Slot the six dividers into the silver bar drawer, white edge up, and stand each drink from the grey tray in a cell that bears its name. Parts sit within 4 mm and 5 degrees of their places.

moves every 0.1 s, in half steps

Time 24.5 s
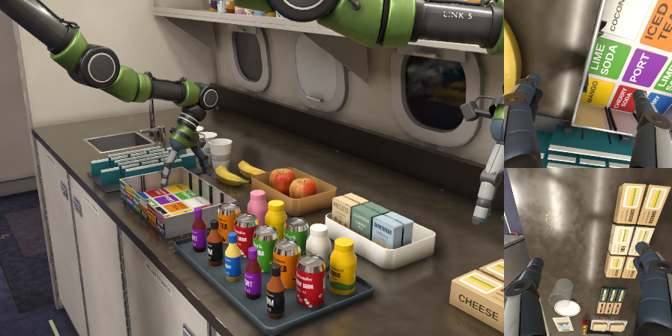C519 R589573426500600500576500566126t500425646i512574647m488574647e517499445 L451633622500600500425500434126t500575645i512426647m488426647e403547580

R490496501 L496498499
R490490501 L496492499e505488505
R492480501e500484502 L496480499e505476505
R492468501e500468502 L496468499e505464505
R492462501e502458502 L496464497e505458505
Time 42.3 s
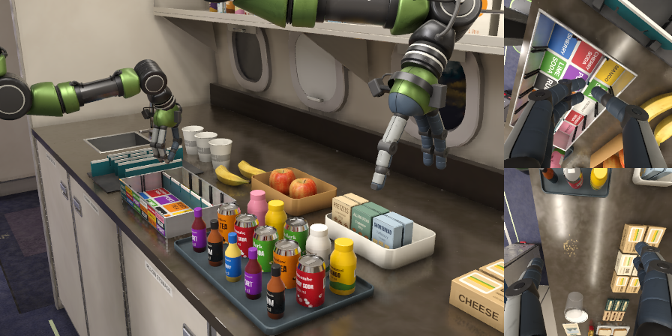C519 R559568444500600500576500565126t500425646i512574647m488574647e487494464 L439616616495599491550511586009t500514645i512488646m488488646e354562569

L438498582504448499500
L438498582506448499500
L438500582506448499500
L438500582506448499500
L440500583506448499500
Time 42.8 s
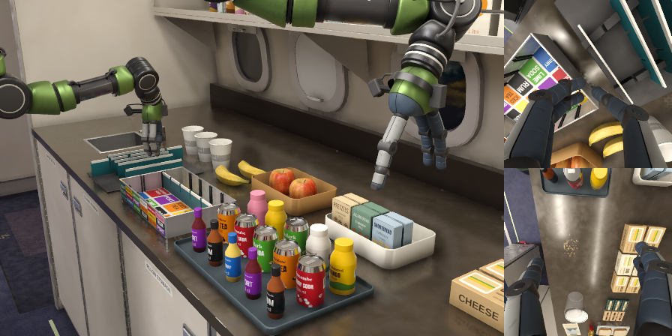C519 R559568444500600500576500565126t500425646i512574647m488574647e487494463 L427616633499600493516507598009t500514645i512488646m488488646e351563573

L440498583506448501500
L440498583506450501500
L440498583506450501500
L440498585506448501500
L438500582506448501500
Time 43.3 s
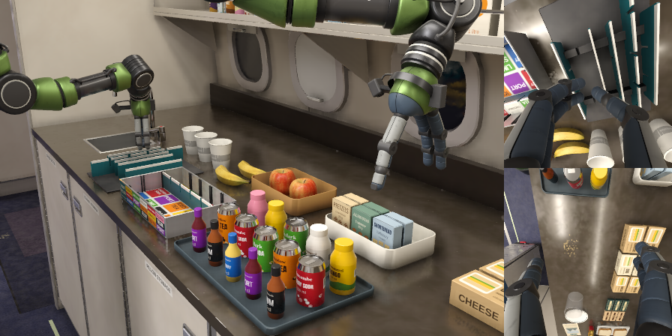C519 R559568444500600500576500565126t500425646i512574647m488574647e487494463 L416616650501600496480504598009t500514645i512488646m488488646e351561578

L440500583506448503500
L443498579506452503500
L450498570504458503500
L458498557504466501500
L468498540502474500500
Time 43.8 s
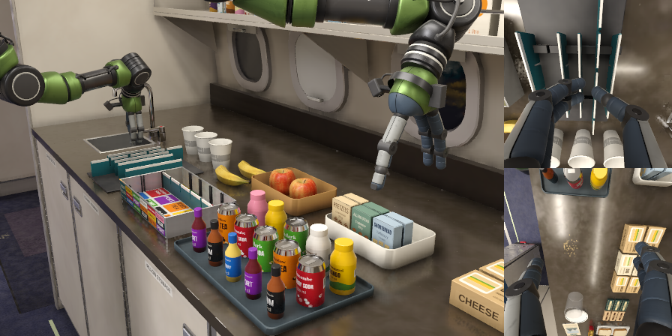C519 R559568444500600500576500565126t500425646i512574647m488574647e487494463 L406616664500600499452501588009t500514645i512488646m488488646e353558586

L478498525502484500500
hold
hold
hold
hold
L505502507
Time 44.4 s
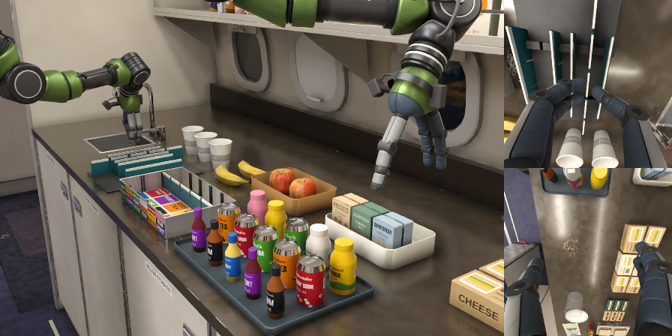C519 R559568444500600500576500565126t500425646i512574647m488574647e487494463 L404616667500600500447500585009t500514645i512488646m488488646e354557588

L511510512
L516532514500498500500
L515554512
L509566509
L503562505
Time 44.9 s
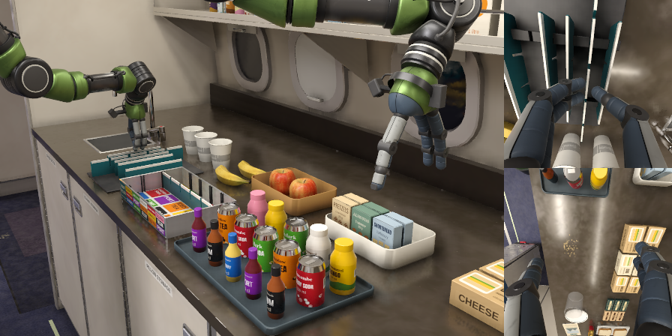C519 R559568444500600500576500565126t500425646i512574647m488574647e487494463 L407624669500600500447500585009t500514645i512488646m488488646e357554592

L498548500
L496532499
hold
hold
hold
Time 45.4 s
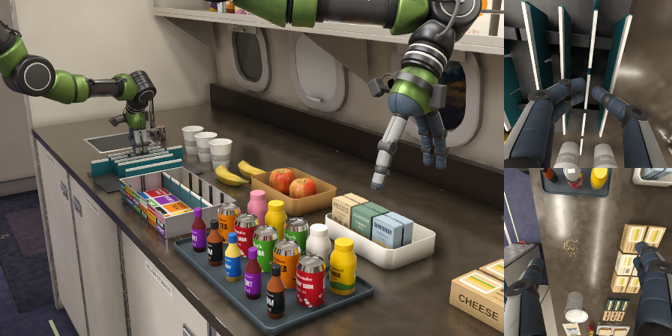C519 R559567444500600500576500565126t500425646i512574647m488574647e487494463 L407629669500600500447500585009t500514645i512488646m488488646e358554593

hold
Lt500496500i500504500m500504500
Lt500495500i500505500m500505500
Lt500495500
Lt500495500i500505500m500505500
Lt500495498i500504499m500504499
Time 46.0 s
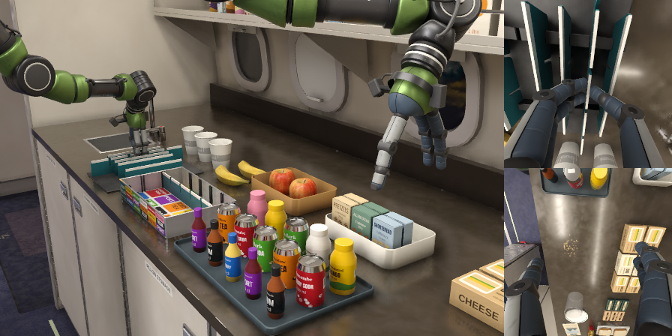C519 R559568444500600500576500565126t500425646i512574647m488574647e487494463 L407629669500600500447500585000t500509646i512492647m488492647e358554593

Lt500485492i500512494m500512494
Lt500476484i500520489m500520489
Lt500473482i500522487m500522487
L498496500i500522488m500522488
L498486500t500475484
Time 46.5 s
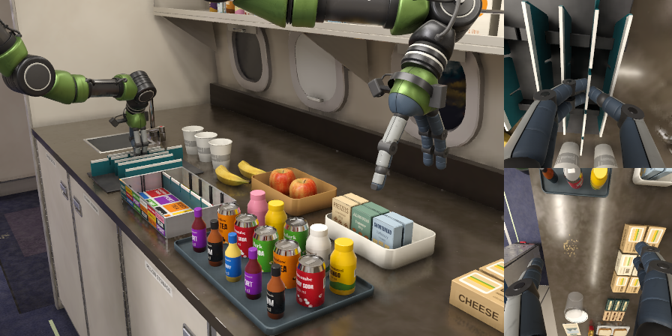C519 R559568444500600500576500565126t500425646i512574647m488574647e487494463 L407629669500600500447500585000t500507644i512493646m488493646e358554593

L498470500
L496444499
L496420497500502500500
L502414484500508500500
L511422465498516500500
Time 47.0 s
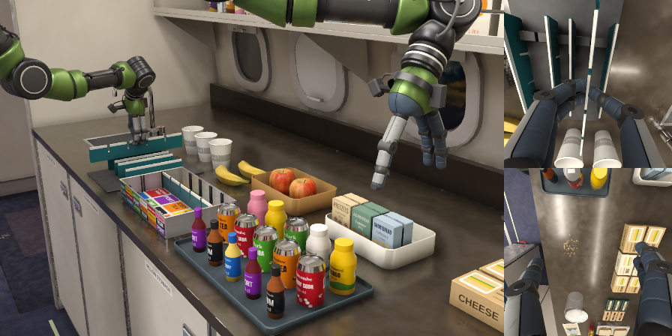C519 R559567444500600500576500565126t500425646i512574647m488574647e487494463 L408617668500600500449500586000t500507644i512493646m488493646e357555591

L520442440498530500500
L529458423498540500500
L532478410496546499500
L535488406496550499500
L535496406496550499500
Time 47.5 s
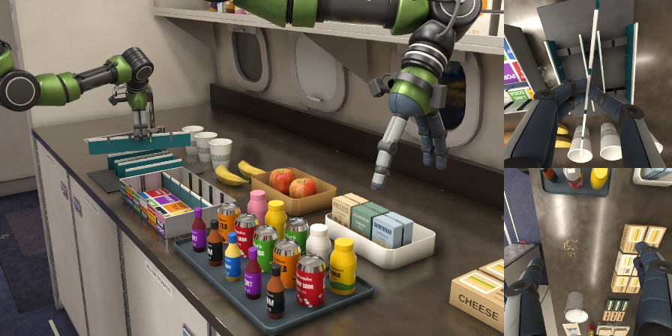C519 R559568444500600500576500565126t500425646i512574647m488574647e487494463 L414611652500600498475502597000t500507644i512493646m488493646e353560581

L535498406496552497500
L535498406496552497500
L533500406494552499500
L535498406496550499500
L535498406496550499500
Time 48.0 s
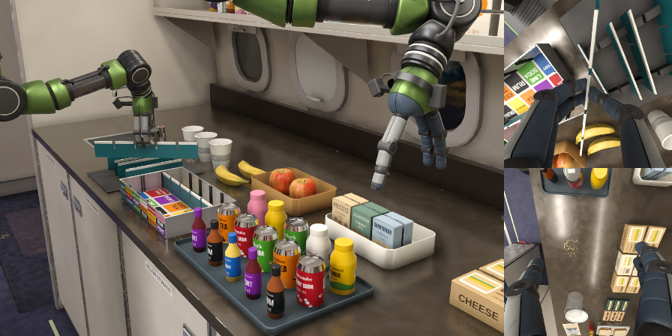C519 R559567444500600500576500565126t500425646i512574647m488574647e488494463 L422611633499600496510504599000t500507644i512493646m488493646e348564572

L535500406496550499500
L535500406494550499500
L535500406496552501500
L537498406496552501500
L535500406496552501500
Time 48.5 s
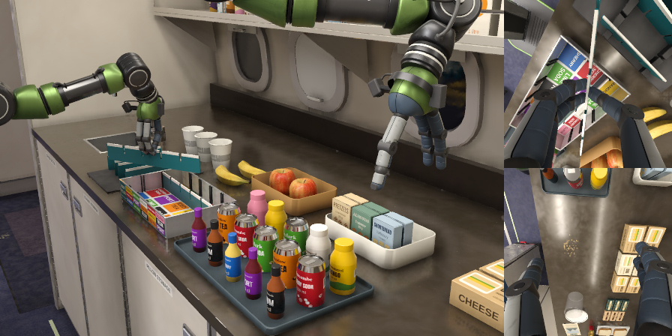C519 R559567444500600500576500565126t500425646i512574647m488574647e488494464 L429611614496600494544507589000t500507644i512493646m488493646e345565566

L535502406496550501500t500476485i500523487m500523487
L535502406496550501500
L535504406496550501500
L535506406496550501500
L532508412496548501500
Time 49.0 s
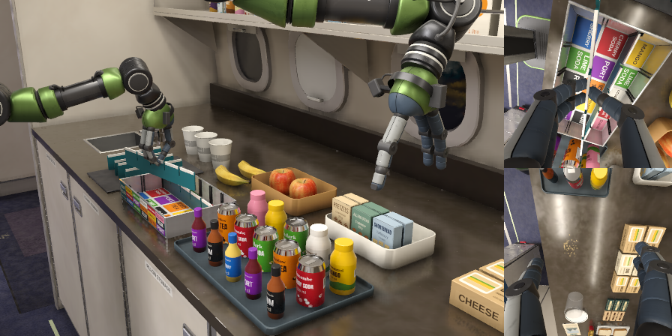C519 R559568444500600500576500565126t500425646i512574647m488574647e488494464 L437612595492600494572510569000t500507644i512493646m488493646e345566562

L529510423496542499500
L522512438498532500500
L514514457498522500500
L507512475498514500500
L502508488
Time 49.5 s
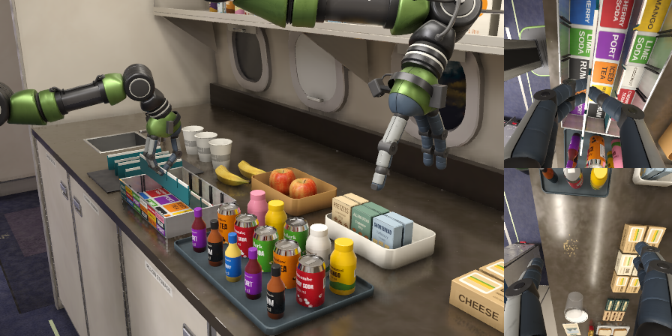C519 R559568444500600500576500565126t500425646i512574647m488574647e488494464 L441614584491599494584511553000t500507644i512493646m488493646e346565560

hold
hold
hold
L496502499
L496506499500498500500
L496510499
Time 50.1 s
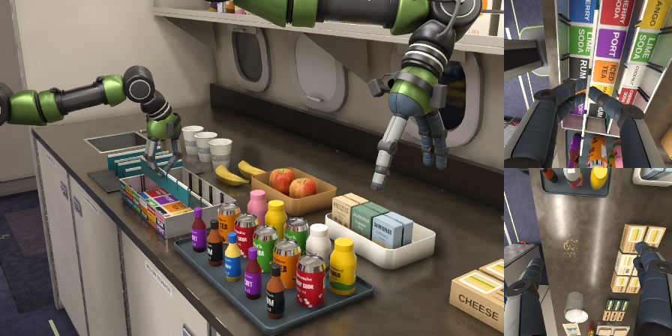C519 R559568444500600500576500565126t500425646i512574647m488574647e488494464 L441615584491599494584511553000t500507644i512493646m488493646e346565560

L496512501
L496512501
L496514501
L496514499
L498514500
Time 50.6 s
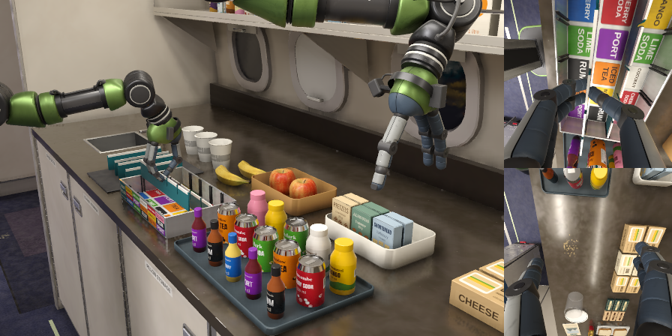C519 R559568444500600500576500565126t500425646i512574647m488574647e488494464 L441618584491599494584511553000t500507644i512493646m488493646e346566560

L498510500
hold
Lt500476486
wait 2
L496508499
L496518499
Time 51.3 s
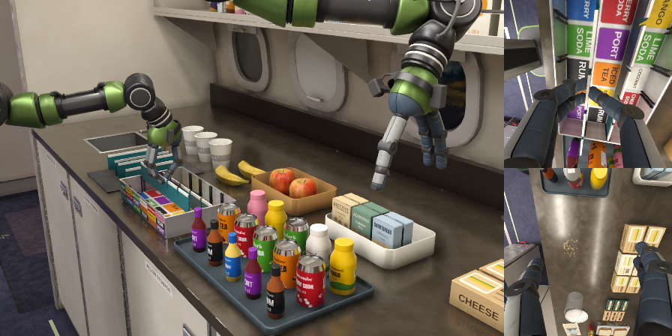C519 R559568444500600500576500565126t500425646i512574647m488574647e488494464 L441620584491599494584511553000t500507644i512493646m488493646e346566560

L496532499
L498540500
L496542499
L498538500
L496530499
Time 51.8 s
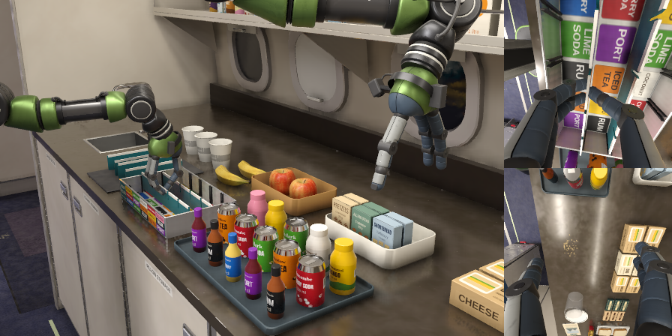C519 R559568444500600500576500565126t500425646i512574647m488574647e488494464 L441628584490599494584511553000t500507644i512493646m488493646e346566560

L498522502
hold
L498506502
hold
L496500499
hold
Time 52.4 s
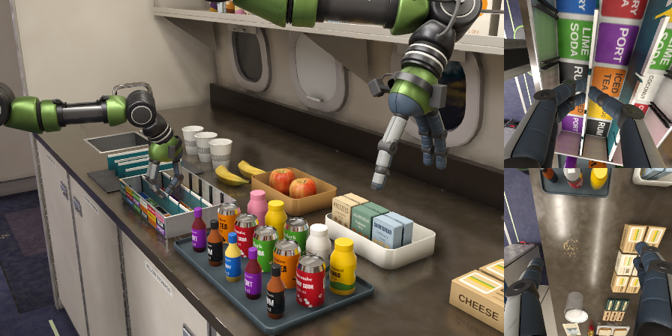C519 R559568444500600500576500565126t500425646i512574647m488574647e488494464 L441630584491599494584511553000t500507644i512493646m488493646e347565560

hold
Lt500488494i500513494m500513494
L496502499t500499500i500501500m500501500
Lt500501500i500499500m500499500
Lt500502500i500497500m500497500
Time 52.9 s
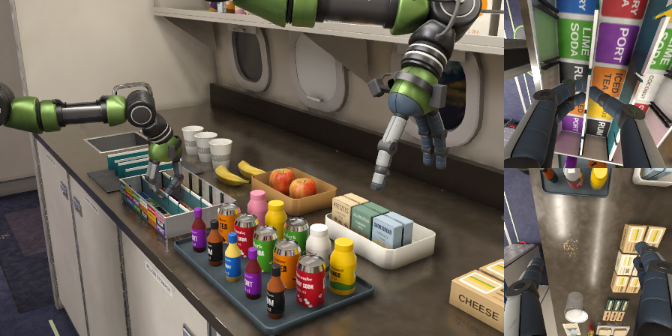C519 R559567444500600500576500565126t500425646i512574647m488574647e488494464 L441630584491599494584511553000t500508645i512492647m488492647e346565560

L496490499t500502499
L496472501i500498500m500498500
L495446507500494498500t500501500m500499500
L492432517500488498500
L486434530502474498500t500501501i500499500m500499500
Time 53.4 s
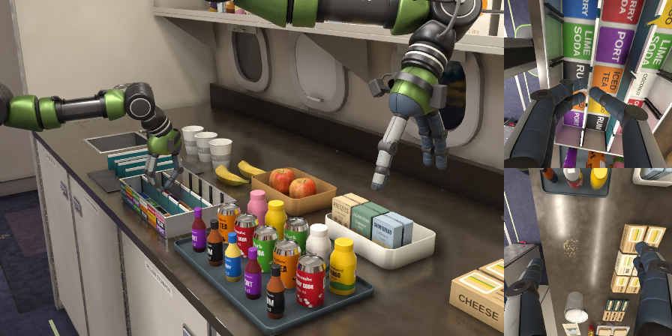C519 R559568444500600500576500565126t500425646i512574647m488574647e488494464 L441624585491599494583511555004t500511644i512490646m488490646e346566560

L480446546502464498500t500502501i500498500m500498500
L476462555502456498500
L476474561502452498500t500502501
L476484561502450498500
L476488561504448499500
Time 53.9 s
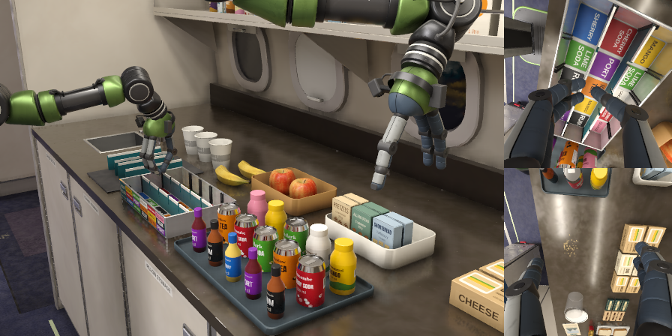C519 R559567444500600500576500565126t500425646i512574647m488574647e488494464 L437617594494600493566509574008t500513645i512488646m488488646e345566562

L476492561504448499500
L476494561504450499500
L476496561504450499500
L474498561504450499500
L473498563504450499500
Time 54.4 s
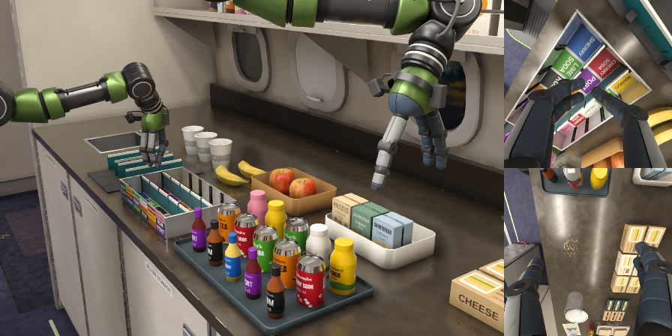C519 R559568444500600500576500565126t500425646i512574647m488574647e488494464 L433616607498600494533506594008t500513646i512488646m488488646e346565564

L473500563504450499500
L475500563504450499500
L476498561504448501500
L474498561504448501500
L474498561504448501500
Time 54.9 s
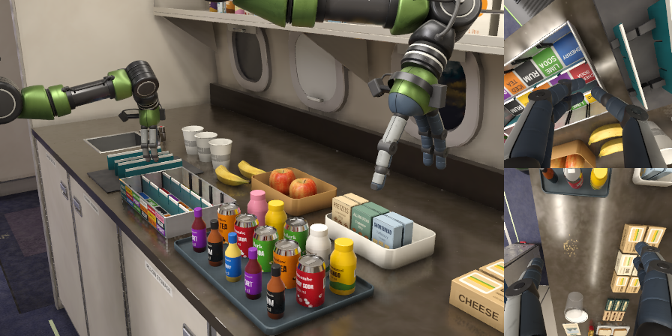C519 R559568444500600500576500565126t500425646i512574647m488574647e488494464 L428616620500600496498504600008t500513646i512488646m488488646e349564568

L476498561504450501500
L476498561504450501500
L476498561504450501500
L476498559504452503500
L479498552504458503500
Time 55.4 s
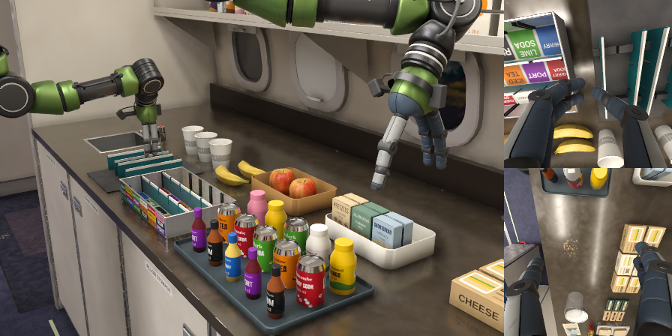C519 R559568444500600500576500565126t500425646i512574647m488574647e488494463 L424616632501600499464502593008t500513646i512488646m488488646e354562573

L480498544504464503500
L486498530502474500500
L489500521502484500500
L492500511500492500500
hold
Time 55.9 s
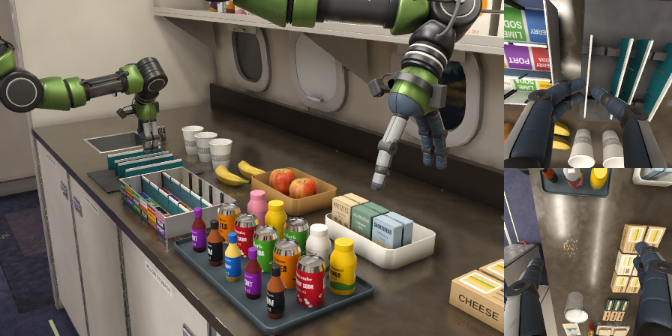C519 R559568444500600500576500565126t500425646i512574647m488574647e488494463 L422616639500600500448500585008t500513646i512488646m488488646e357560577

hold
hold
L505502505
L513510508
L517532510
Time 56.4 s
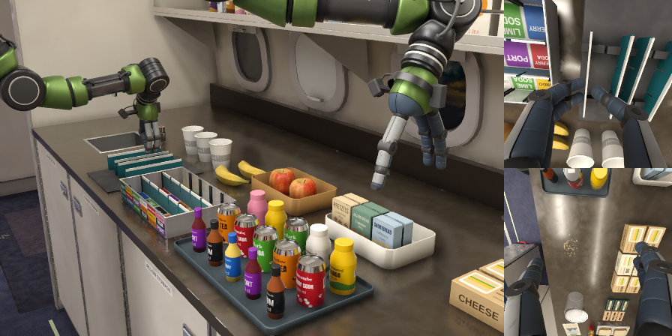C519 R559567444500600500576500565126t500425646i512574647m488574647e488494463 L423617640500600500447500585008t500513646i512488646m488488646e358559578

L515554510
L509566507
L503564505
L500550500
L498532500
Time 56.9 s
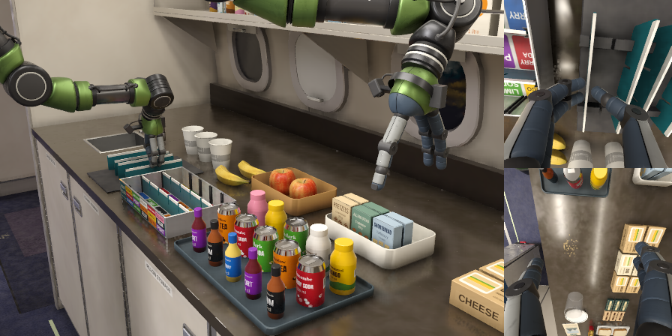C519 R559568444500600500576500565126t500425646i512574647m488574647e488494463 L425628641500600500447500585008t500513646i512488646m488488646e362557580

L496516499
hold
L496502499500498500500
hold
hold
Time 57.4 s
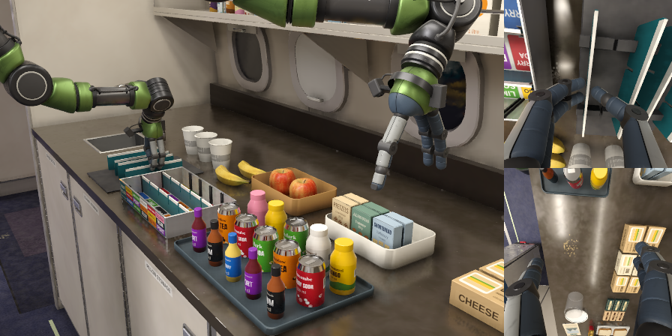C519 R559568444500600500576500565126t500425646i512574647m488574647e488494463 L425630641500600500447500585008t500513646i512488646m488488646e362557580

hold
Lt500495500i500505500m500504500
hold
Lt500495500i500505500m500505500
Lt500495500i500505500m500505500
L496492499t500499500i500501500m500502500
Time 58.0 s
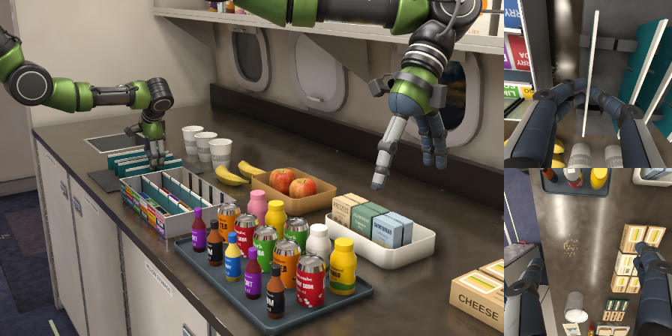C519 R559568444500600500576500565126t500425646i512574647m488574647e488494463 L425630641500600500447500585000t500509646i512492647m488491647e362557580

L496480499t500489494i500508496m500508496
L496458499t500478487i500517491m500516491
L498430502t500471481i500523487m500522487
L503416490t500473482
L512412473t500474483
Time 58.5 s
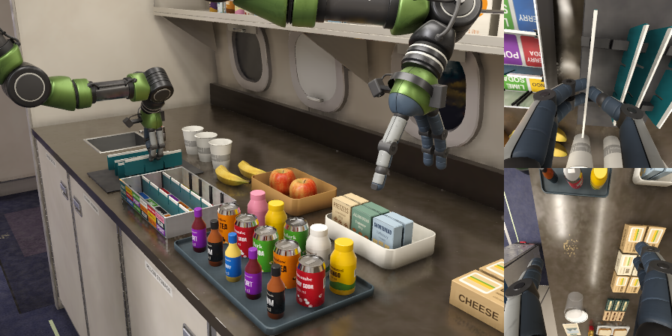C519 R559568444500600500576500565126t500425646i512574647m488574647e488494463 L425621641500600500447500585000t500506644i512493646m488493646e361557579

L524428445498500498500
L538448414496500497500
L549470390
L557486377494500497500
L560494371494500497500
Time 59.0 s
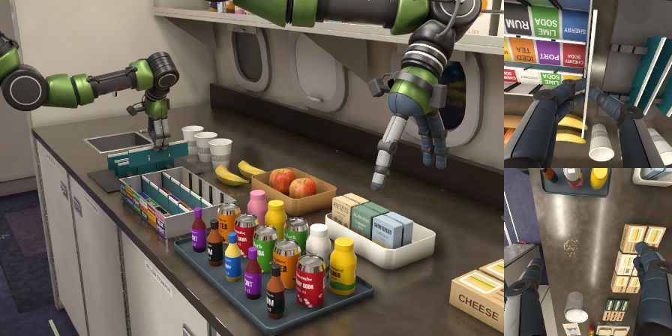C519 R559568444500600500576500565126t500425646i512574647m488574647e488494463 L433611624501600499447502585000t500506644i512493646m488493646e362558574

L560498369494500497500
L560498369494502497500
L558500369494502497500
L560500369493500495500
L560500369
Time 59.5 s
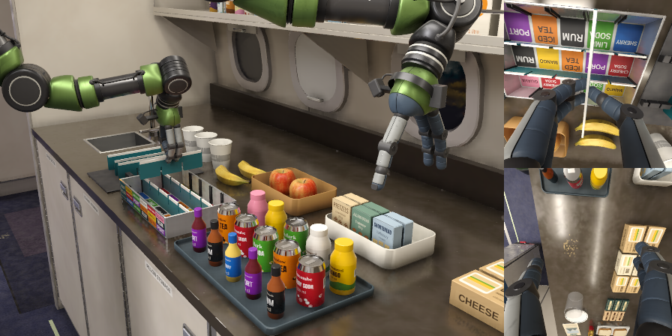C519 R559568444500600500576500565126t500425646i512574647m488574647e488493464 L444611600503600496447505585000t500506644i512493646m488493646e368557566

L560504371494500497500
L557506375494500497500
L552510388494500497500
L541514407494500497500
L527516433
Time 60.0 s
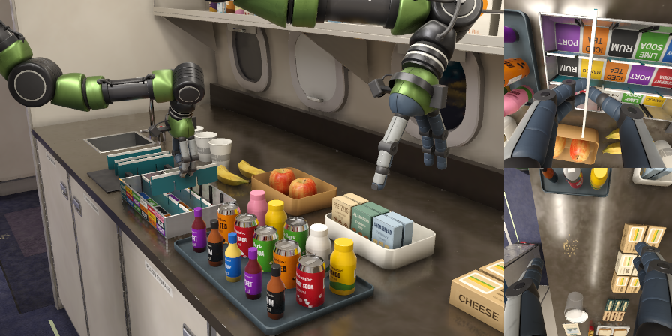C519 R559568444500600500576500565126t500425646i512574647m488574647e488493464 L457613573505600492447509584000t500506644i512493646m488493646e377552558

L516516458
L507512479498500498500
L501506492
Lt500475484i500523487m500522488
hold
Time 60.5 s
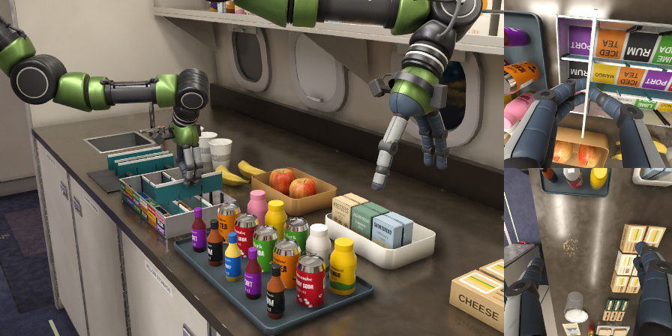C519 R559568444500600500576500565126t500425646i512574647m488574647e488493464 L460615568506599491447511584000t500506644i512493646m488493646e379550556

hold
L496500501502500502500
L496502501503500505500
L496504499
L496504499504500503500
L496506499
